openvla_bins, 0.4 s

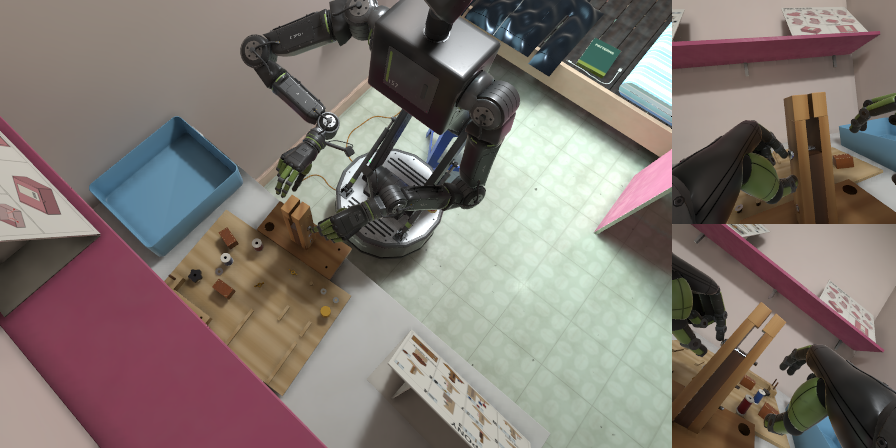R -137 -100 1219, -44 82 37, -37 22 -90, 66, tips 15 6 125, 24 87 126, 6 88 126, -10 40 66, -21 39 60. L -51 8 1186, -79 25 57, 45 -39 80, 15, tips 15 -25 124, 15 -68 125, 7 -43 74, -10 -40 66, -21 -39 59. Base. Camera 1261, 1 -36 -93

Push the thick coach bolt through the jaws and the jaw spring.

128 128 128 128 128 128 176 128 128 128 128 128 128 128 128 128 128 128 128 128 128 128 128 130 130 98 110 137 40 128 128 128 128 128 128 128 128 128 128 128 128 128 128 128 128 128 128
